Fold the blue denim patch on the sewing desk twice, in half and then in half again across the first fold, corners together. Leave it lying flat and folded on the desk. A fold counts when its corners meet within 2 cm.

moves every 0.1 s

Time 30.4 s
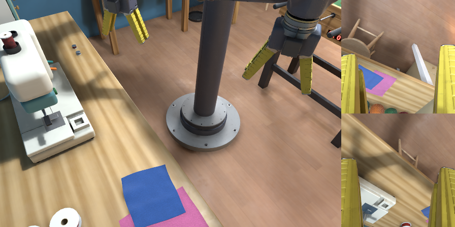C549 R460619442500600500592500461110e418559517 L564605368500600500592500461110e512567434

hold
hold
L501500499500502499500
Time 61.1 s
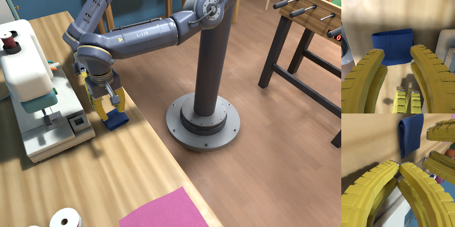C549 R433662408529563428523422441000e432611534 L448658392500600500421500439040e523593434

R502481503500500500540 L504477503500500500530
R506473509500500500540 L511469507
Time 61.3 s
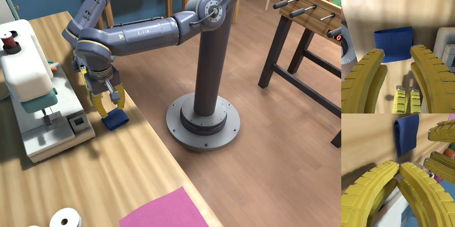C549 R433658409529563428523422441000e430610536 L449653392500600499421499439040e525594433

R511470515500500500540 L520466512
R515472521500500500540 L528468516
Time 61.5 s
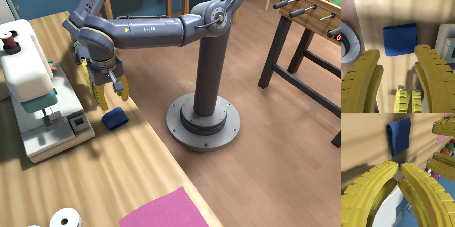C549 R435651412528563428523422441007e427609540 L453646395499600499421499439059e530599433

R518476524500499500540 L532473517e529520492
R516484521500499499540 L528481515e530509484
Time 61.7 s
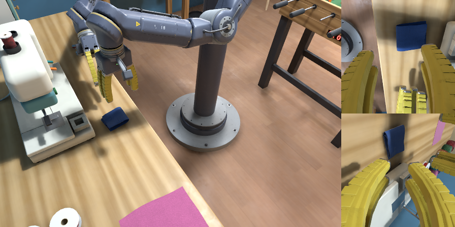C549 R438647416528563428523423441027e423608546 L458641398499600499421498439071e537605431

R512490515500500499540 L521488512e525499481
R506495508500500500533 L512496508
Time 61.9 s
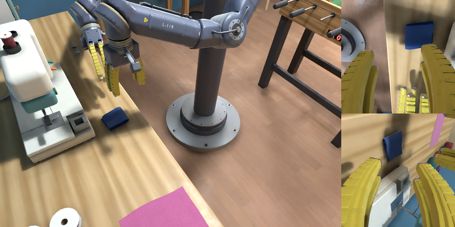C549 R442643420528563428523422441060e422608549 L464637401499600498421498439071e543605427

R502499503500499500500
hold
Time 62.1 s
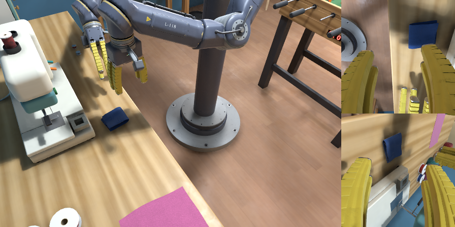C549 R442643421528563428523422441080e421608550 L465637402499600499421499439071e544605426

hold
hold
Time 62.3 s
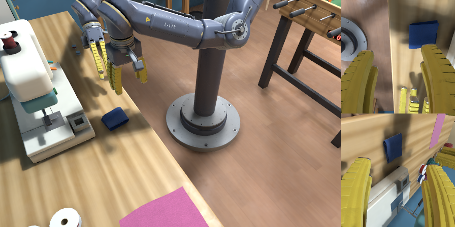C549 R442643421529563428523422441081e422608550 L465637402500600499421499439071e544605426

hold
hold
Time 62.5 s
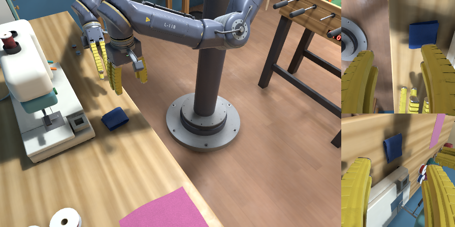C549 R442643421529563428523422441081e422608550 L465637402500600500421500439071e544605426

hold
hold
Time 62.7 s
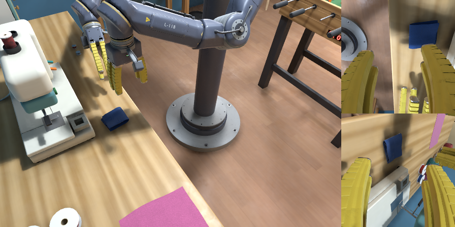C549 R442643421529563428523422441081e422608550 L465637402500600500421500439071e544605426

hold
hold
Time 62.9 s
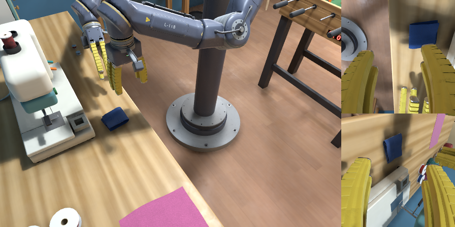C549 R442643421529563428523422441081e422608550 L465637402500600500421500439071e544605426

done
